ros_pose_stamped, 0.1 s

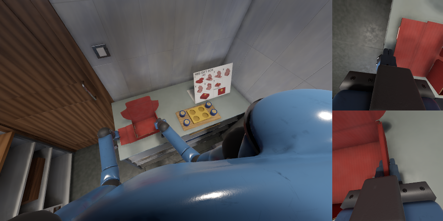R 531 -116 24, 65 3 -76, 4 -100 0, 14. L 504 243 32, 21 1 -98, 4 -100 0, 0. Base. Camera 87 -24 897, 51 -19 -84, -35 -94 0
right_pose: {position: {x: 0.5308, y: -0.1164, z: 0.0238}, orientation: {x: -0.938, y: -0.019, z: -0.345, w: 0.008}}
right_gripper: {position: 0.0137}
left_pose: {position: {x: 0.5038, y: 0.2433, z: 0.0325}, orientation: {x: -0.994, y: -0.018, z: -0.107, w: 0.004}}
left_gripper: {position: 0.0000}
base: {forward: 0.0000, left: 0.0000, turn_left: 0.000}

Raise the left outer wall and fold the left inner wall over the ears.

right_pose: {position: {x: 0.5336, y: -0.1199, z: 0.0036}, orientation: {x: -0.933, y: -0.018, z: -0.359, w: 0.007}}
right_gripper: {position: 0.0098}
left_pose: {position: {x: 0.5075, y: 0.2429, z: 0.0306}, orientation: {x: -0.994, y: -0.018, z: -0.105, w: 0.004}}
left_gripper: {position: 0.0050}
base: {forward: 0.0001, left: 0.0000, turn_left: 0.000}
